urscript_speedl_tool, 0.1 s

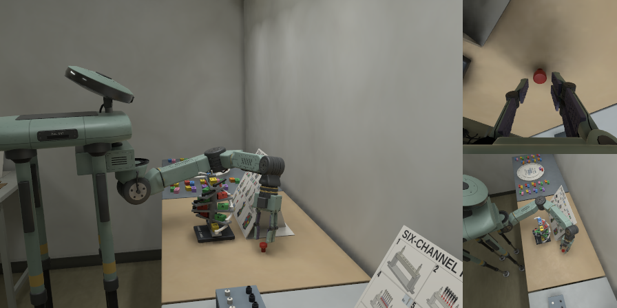R 100 570 1349, -14 97 -20, 82 0 -57, 42. Base. Camera 1478, 0 20 98, 100 2 0

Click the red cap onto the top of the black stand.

speedl(in_tool([0.015, 0.003, 0.060, 0.00, 0.00, 0.00]), a=5)
rq_move(165)
set_base([0.000, 0.000, 0.00])
